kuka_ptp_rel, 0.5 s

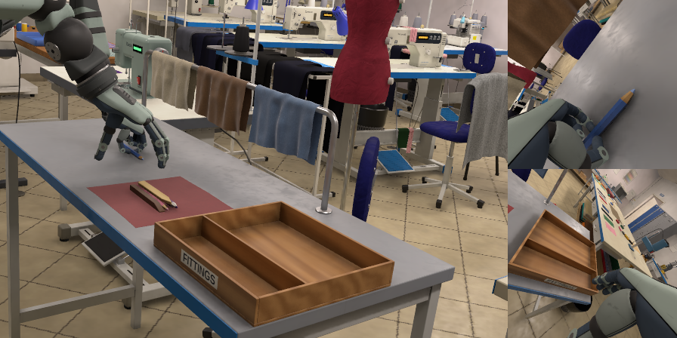R joints 150 67 40 122 61 7 -41, 470 -323 1043, 0 0 -100, 100 0 0, 81, tips 13 -10 103, 18 89 104, 3 90 105, -11 90 102. L joints 130 52 -13 119 5 38 -23, 388 436 817, -1 0 -100, -86 -51 1, 2, tips 15 -28 90, 16 -47 91, 6 -37 55, -8 -35 49. Torso joints 750. Base. Camera 584 -1333 1354, 8 95 -30, 99 -5 9

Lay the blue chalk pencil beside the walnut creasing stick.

R: PTP_REL {A1 0.04, A2 0.08, A3 -0.02, A4 0.04, A5 0.03, A6 0.02, A7 -0.03}
L: PTP_REL {A1 3.87, A2 -1.07, A3 -2.11, A4 1.82, A5 1.14, A6 -0.85, A7 0.95}
L: GRIP(0.0)
L: SET_index({index_x 0.2, index_y 1.5, index_z 0.0})
L: SET_middle({middle_x 0.1, middle_y -1.0, middle_z -1.4})
L: SET_ring({ring_x 0.0, ring_y -0.9, ring_z -0.9})
